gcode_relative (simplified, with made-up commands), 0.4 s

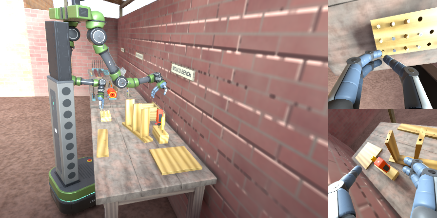R 473 -494 321, -65 -49 -57, -35 87 -35, 94, tips 0 -56 145, 12 55 147, -12 55 147. L 257 74 75, 0 -1 -100, -62 -78 0, 2, tips 0 10 145, 12 -10 147, -12 -8 146. Base. Camera -636 -1697 745, 67 68 -31, 73 -68 8

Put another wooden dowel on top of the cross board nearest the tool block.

T1 G91 G1 X0.0 Y0.0 Z0.0 A0.0 B0.0 C0.0 S94.5
T2 G91 G1 X-0.6 Y0.0 Z69.7 A0.3 B0.3 C0.1 S0.0
